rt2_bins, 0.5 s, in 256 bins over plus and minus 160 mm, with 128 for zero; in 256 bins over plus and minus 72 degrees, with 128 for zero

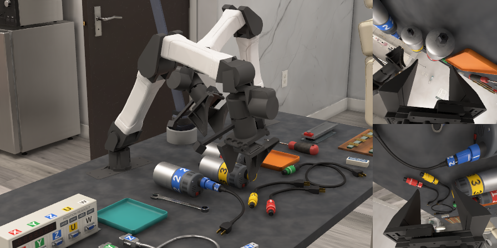R 475 -235 87, 5 27 -96, -99 10 -2, 75. L 205 -66 85, 83 -12 -55, -11 93 -36, 75. Camera 1443 -1304 661, -70 65 -30, 68 74 -1

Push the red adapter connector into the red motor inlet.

0 186 143 109 132 108 180 0 128 128 128 128 128 128 0
